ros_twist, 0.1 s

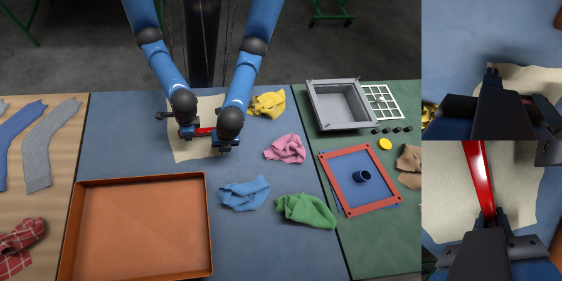R 427 -42 18, 0 0 -100, 99 12 0, 25. L 478 92 14, 0 0 -100, 8 -100 0, 2. Base. Camera 738 10 704, -39 5 -92, 0 100 6

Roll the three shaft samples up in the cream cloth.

right_twist: {linear: {x: -0.006, y: 0.002, z: 0.015}, angular: {x: 0.00, y: 0.00, z: 0.00}}
right_gripper: {position: 0.000}
left_twist: {linear: {x: 0.000, y: 0.000, z: 0.000}, angular: {x: 0.00, y: 0.00, z: 0.00}}
left_gripper: {position: 0.000}
cmd_vel: {linear: {x: 0.000, y: 0.000}, angular: {z: 0.00}}
